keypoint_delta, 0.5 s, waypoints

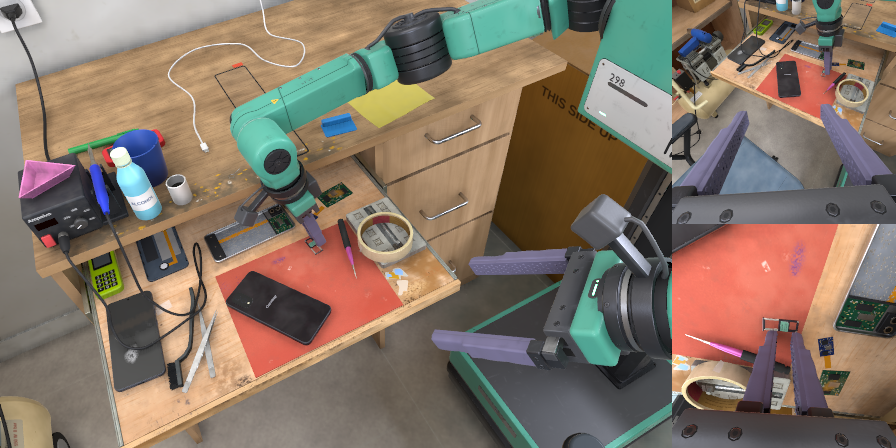R -89 665 568, 19 97 12, -55 0 84, 15. L 92 412 259, -67 59 45, 52 -5 85, 80. Camera 686, -6 75 66, 100 8 0

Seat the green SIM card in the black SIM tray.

R499500500499500504503500496 L500500500500500500500500500
